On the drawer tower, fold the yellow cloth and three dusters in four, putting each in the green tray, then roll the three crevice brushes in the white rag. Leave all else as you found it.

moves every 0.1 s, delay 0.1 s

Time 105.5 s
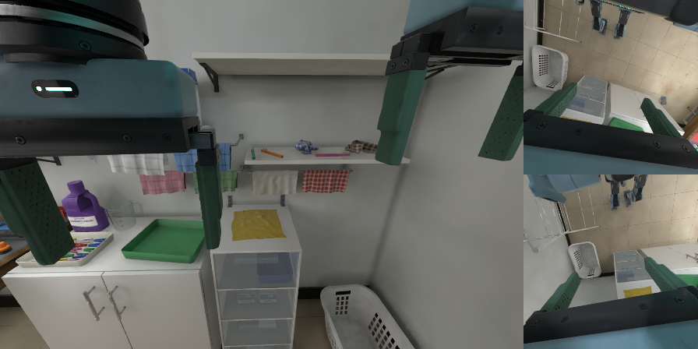C520 R542515292500600499401500485110e603491257 L472531279500600500401500486110e402498256 E492520

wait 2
L502501500500500499500
L504502499499499497500
L507503499498498495500
L510504499497497494500
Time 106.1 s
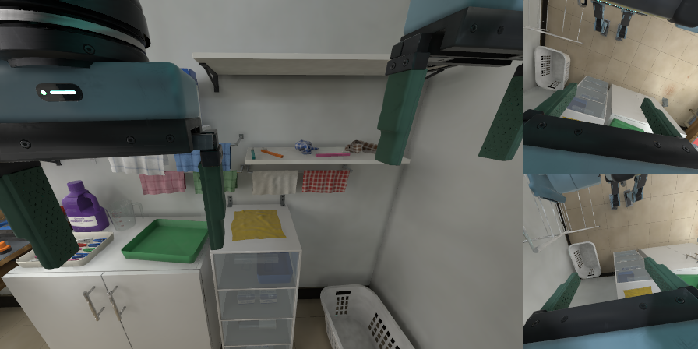C520 R542515292501600499401500486110e602491257 L473532279503600499401503485110e401498257 E492520

L513504498496496492500
L516505497495495490500
L518505496493494489500
L520504495492493487500
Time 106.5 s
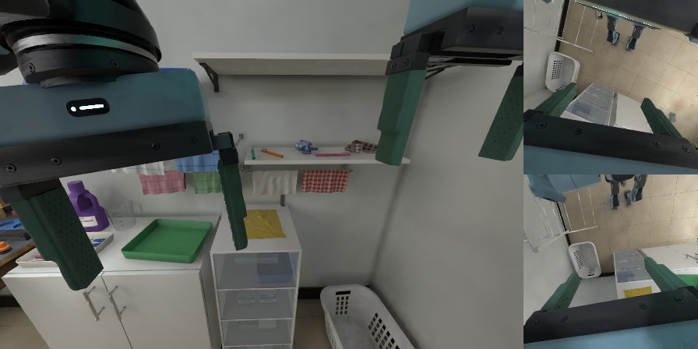C520 R542515292501600499401500486110e602491257 L480534278516599494403514478110e400501259 E492520

L522502495491492486500
L524500494489490485500e494516512
L526498494487489483500
L526496494485488482500
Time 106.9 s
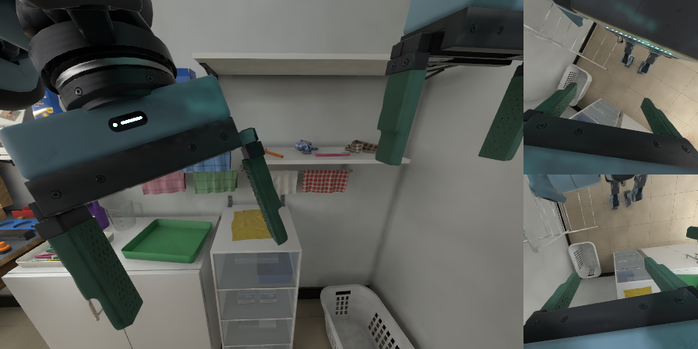C520 R542515292501600499401500486110e602491257 L489534275538591483412529462110e398506263 E492520

L527492494482487482500
L527488495479486482500e493521512
L526483497477485481500e492523512
L523480500475484481500e491526512
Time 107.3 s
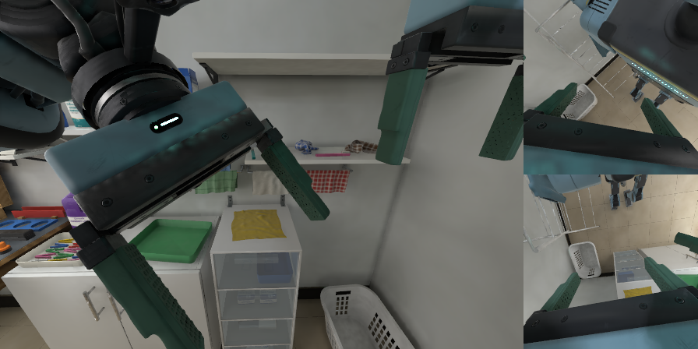C520 R542515291501600499401500486110e603491257 L501530273564571471432536437110e396513267 E492520

L520477503473484481500
L517475508470483481500
L514471512467483481500
L510471518464484482500e492530509
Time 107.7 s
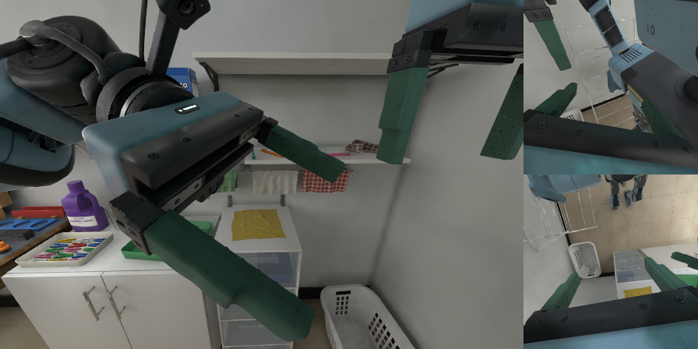C520 R542514291501600499401500486110e603491256 L509519275588536468460519411110e392523271 E492520

L505471524462484482500e493532509
L499472531460484482500e491533506
L493476537459485481500e491532504
L489481541458486481500e491531502
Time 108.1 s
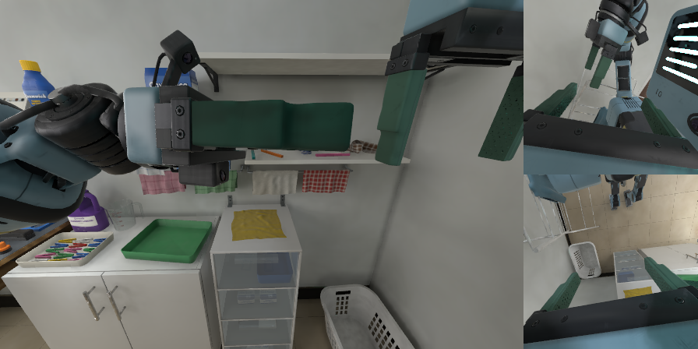C520 R542515292501600499401500486110e602491257 L511507286598495482481472406110e388536274 E492520

L484488547457487482500e491532501
L479494550456487481500
L474503553455487481500
L471512554456488480500
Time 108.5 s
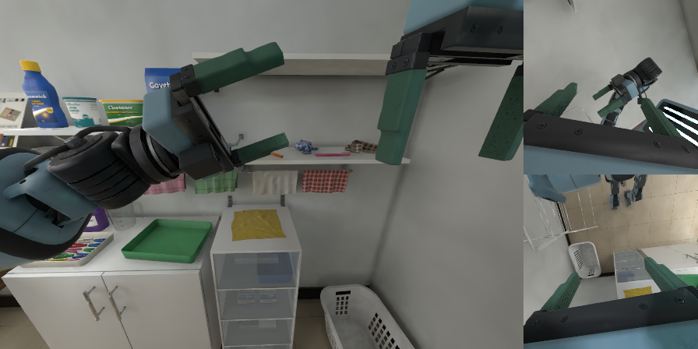C520 R542515292500600499401500486110e602491257 L503503306593466515482424437110e385549275 E492520

L467520554456488480500e494532496
L466530551457488480500e493529494
L463537547458487480500
L462547542458486480500
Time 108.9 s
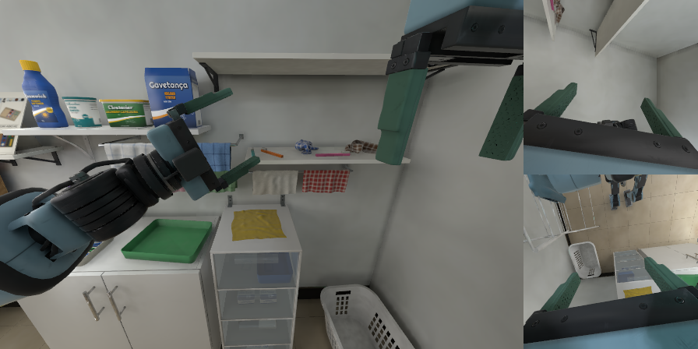C520 R542515291501600499401500486110e603491256 L488513328575463555462408490110e382562272 E492520

L462553536460486481500
L462558530462486481500e495525489
L463561523464485482500e495522488
L463564515465484483500
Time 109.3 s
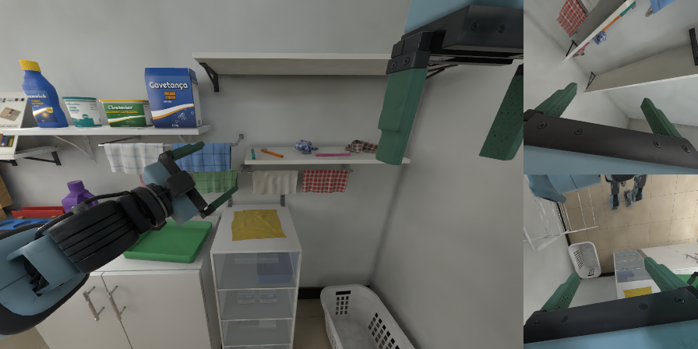C520 R542515291500600499401500486110e603491257 L471536343552486584435430528110e379574268 E492520

L464565508466483484500
L466564501468483485500
L468562495470483487500
L470559489473483489500
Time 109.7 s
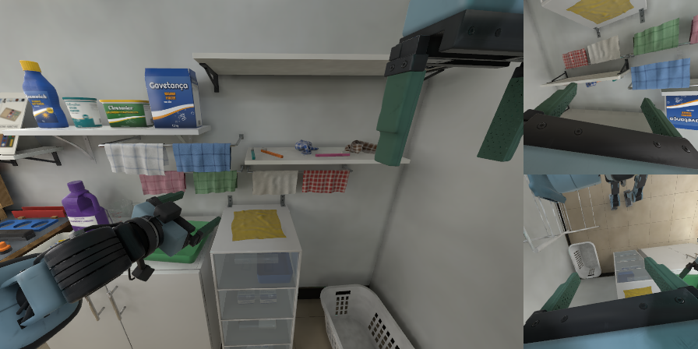C520 R542515292501600499401500486110e603491257 L456564345531520593413465536110e377583263 E492520

L471556485475483490500
L473552481476483492500
L475547479478484493500e499513490
L478542478480485494500e499513490
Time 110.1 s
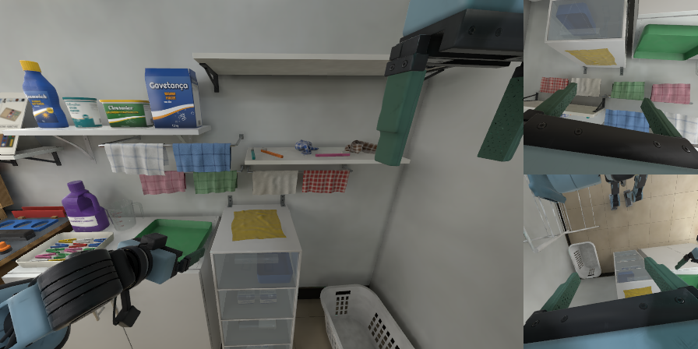C520 R542515292500600499401500486110e603491257 L444587338513550585403490521110e375589257 E492520

L480538477482486496500e499511491
L482532476484487497500e499509492
L484528477486488498500
L486524479488490499500
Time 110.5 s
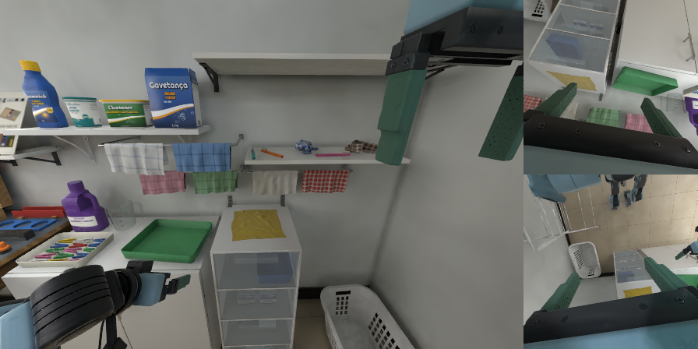C520 R542515292501600499401500486110e603491256 L436602327501570571400499502110e375594252 E492520

L488520481489491499500
L490516484491492499500
L492512487493494500500
L494509490495496500500
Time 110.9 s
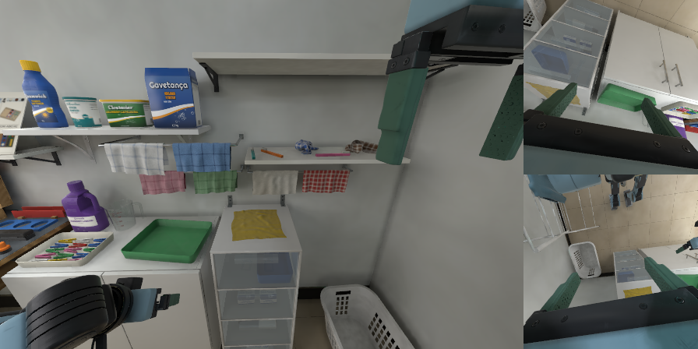C520 R542515291501600499401500486110e603491256 L431610320494580560401500489110e374596249 E492520

L496505494497497500500
L498503497
L500501499499500500500
hold
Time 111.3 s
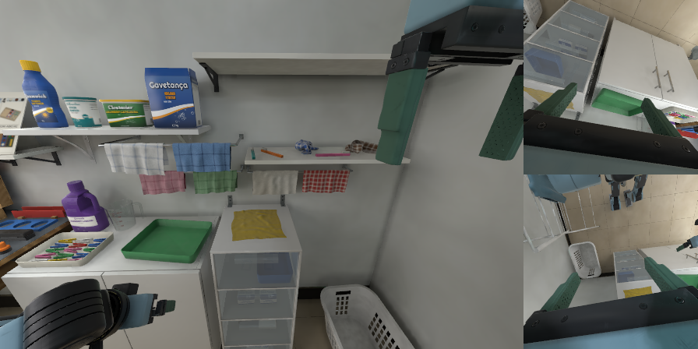C520 R542515291501600499401500486110e602491256 L429612317492582557401500485110e373596248 E492520

hold
hold
B502500500
B509501498
B520501496
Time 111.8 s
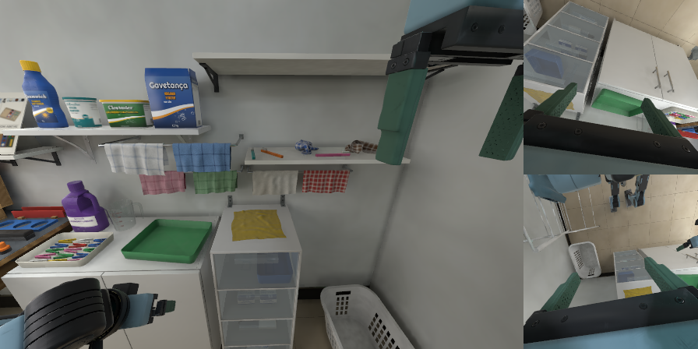C520 R542515291501600500401500486110e602491257 L429612317492582557401500486110e373596248 E492520

B531502495
B542503493
B551503492
B557504490
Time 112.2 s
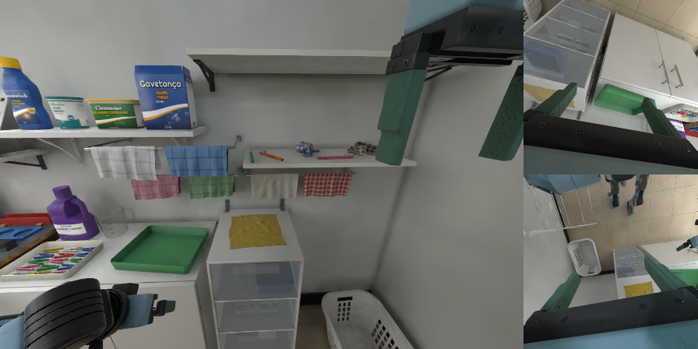C520 R542515291500600500401500486110e603491255 L429612317492582557401500486110e374597246 E492520

B562504489
B566504489
B567504489
B566504489
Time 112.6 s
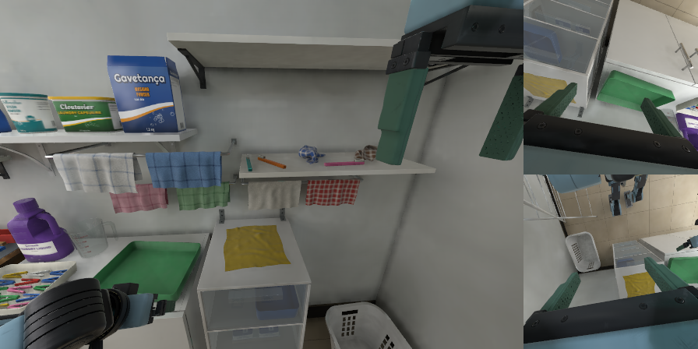C520 R542515291501600500401500486110e603491253 L429612317492582557401500486110e374596245 E492520

B563504489
B559504489
B553503490
B546503492
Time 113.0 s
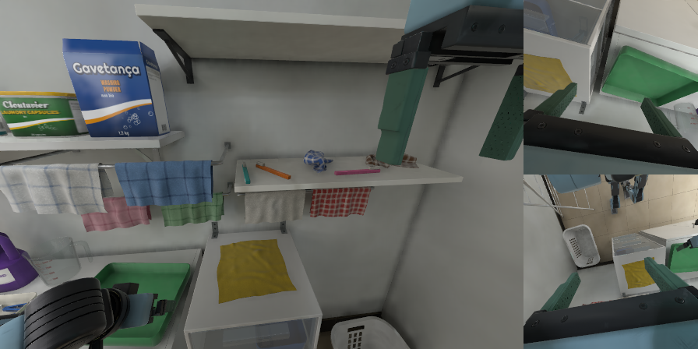C520 R542515291501600499401500486110e603491254 L429612317492582557401500486110e374596245 E492520

B536502494
B526502496
B515501498
hold
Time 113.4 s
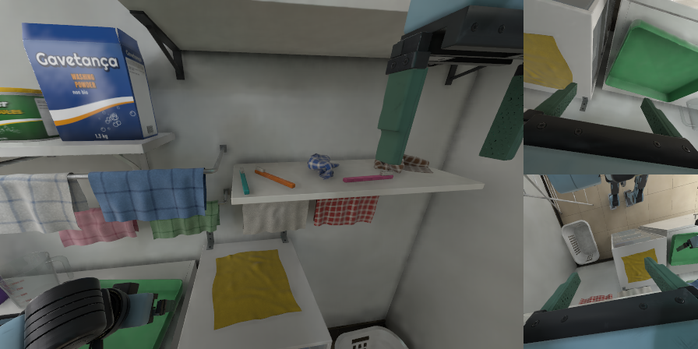C521 R542515291501600499401500486110e603491255 L429612317492582556401500486110e374596247 E492520

hold
hold
hold
hold
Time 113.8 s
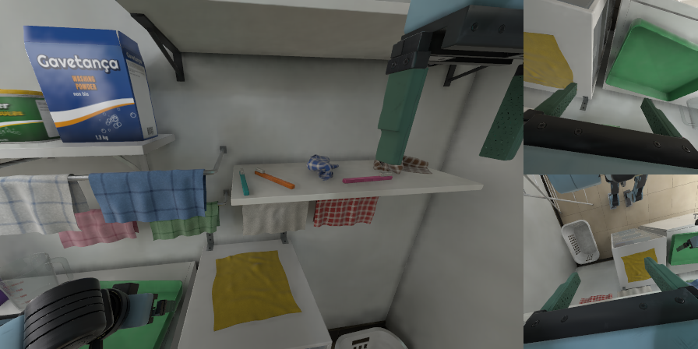C520 R542515291501600500401500486110e602491257 L429612317492582557401500486110e373596249 E492520

hold
hold
hold
E502505
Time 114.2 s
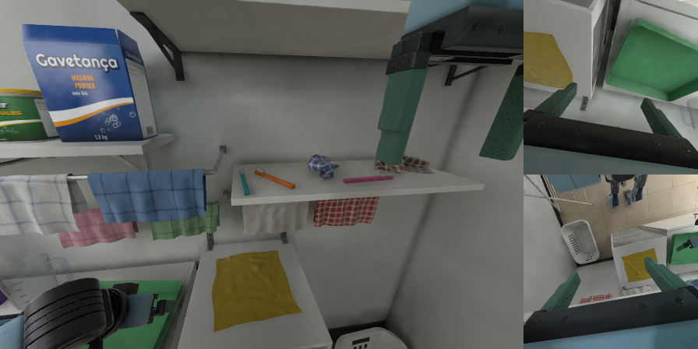C520 R542515291501600499401500486110e602491257 L429612317492582557401500486110e373596248 E492520

E509526
E518555
E526578
E527582
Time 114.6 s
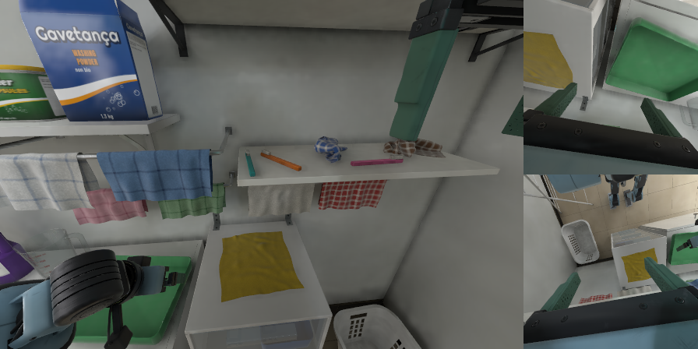C528 R544512290501600499401500490110e604488252 L433609320494582557400500490110e375593254 E495528

E521564
hold
hold
hold
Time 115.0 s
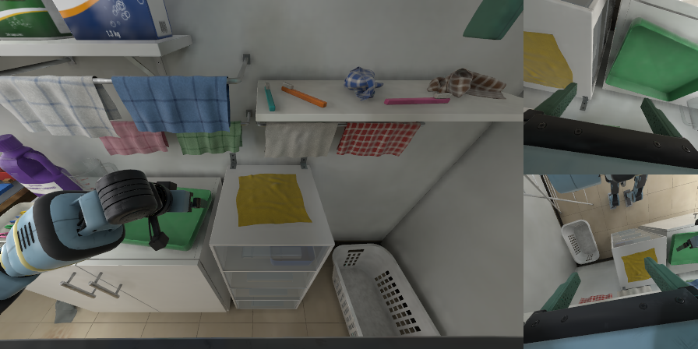C543 R550506287500600499400500498110e606482244 L442603327499582557400500499110e377587266 E500543

hold
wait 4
R500502501500502502500
R501505503499506504500
R502508505499510507500
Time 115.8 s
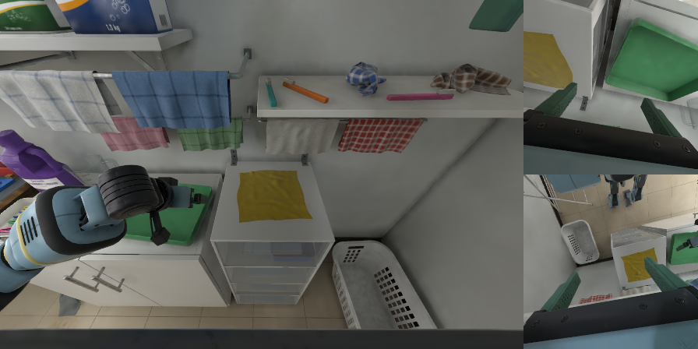C543 R550506287499600499400499500110e606482244 L442603327499582557400500499110e378587266 E500543

R502510506498514511500e513507493
R502512507497518514500e516509491
R503515509495522516500e519512491
R503517511493525519500e522516491
